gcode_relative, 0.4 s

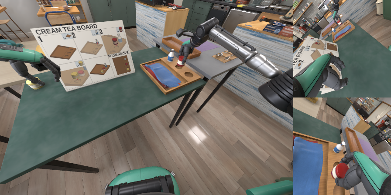R 703 -330 105, -1 1 -100, 99 -15 -1, 42, tips 15 17 124, 23 73 126, 6 74 125, -10 42 56, -22 42 51. L 513 306 162, 0 1 -100, -50 87 1, 30, tips 15 -24 124, 24 -69 125, 6 -69 125, -10 -41 66, -21 -39 60. Base. Camera 172 -13 420, 62 -12 -77, -15 -99 3

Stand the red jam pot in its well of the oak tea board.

T1 G91 G1 X40.2 Y-16.0 Z-26.1 A0.2 B0.1 C0.1 S27.3
T2 G91 G1 X0.0 Y0.0 Z0.0 A0.0 B0.0 C0.0 S30.7
